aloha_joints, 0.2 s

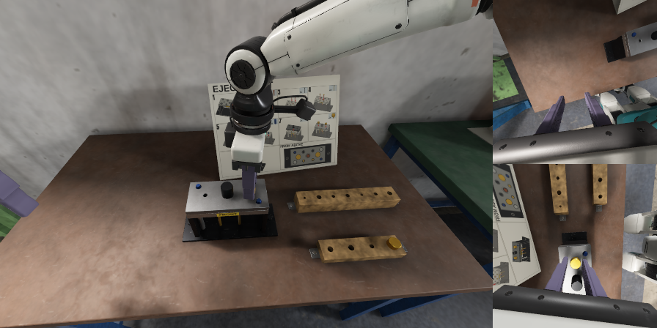R joints 128 4 -128 93 133 -61 162, 434 -10 154, 0 0 -100, -99 15 0, 34. L joints 121 80 -90 122 -68 112 -139, 318 356 259, 0 0 -100, -10 -100 0, 50. Torso joints 355. Base. Camera 151 0 507, 71 0 -71, 0 -100 0
[2.103, 1.390, -1.571, 2.127, -1.193, 1.957, -2.427, 0.39, 2.242, 0.071, -2.230, 1.618, 2.318, -1.073, 2.835, 0.27, 0.355, 0.000, 0.000, 0.000]

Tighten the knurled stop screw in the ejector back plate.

[2.104, 1.390, -1.571, 2.127, -1.193, 1.957, -2.427, 0.40, 2.241, 0.074, -2.227, 1.621, 2.312, -1.074, 2.820, 0.32, 0.355, 0.000, 0.000, 0.001]
